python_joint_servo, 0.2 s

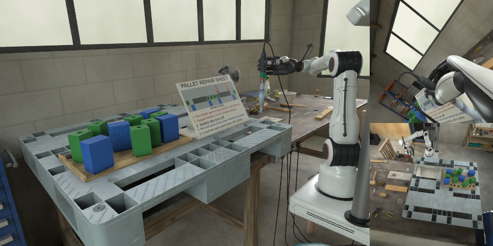R joints 54 5 96 54 117 -51, 525 -168 1311, 22 98 4, 97 -22 7, 26, tips 21 45 175, 30 93 177, 5 92 177, -17 92 172, -39 93 155. Torso joints 373. Base. Camera -223 1093 1396, 72 -63 -28, -67 -74 -6
arm.servo_j([0.944, 0.083, 1.675, 0.944, 2.045, -0.898])
arm.gripper.move(0.026)
arm.move_thumb(0.021, 0.045, 0.175)
arm.move_index(0.030, 0.093, 0.177)
arm.move_middle(0.005, 0.092, 0.177)
arm.move_ring(-0.017, 0.092, 0.172)
arm.move_little(-0.039, 0.093, 0.155)
torso.move(0.373)
base.move(0.000, 0.000, 0.000)

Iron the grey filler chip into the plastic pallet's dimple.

arm.servo_j([0.864, 0.045, 1.708, 0.902, 2.107, -0.925])
arm.gripper.move(0.011)
arm.move_thumb(0.024, 0.073, 0.165)
arm.move_index(0.029, 0.076, 0.172)
arm.move_middle(0.006, 0.086, 0.175)
arm.move_ring(-0.017, 0.089, 0.171)
arm.move_little(-0.040, 0.093, 0.155)
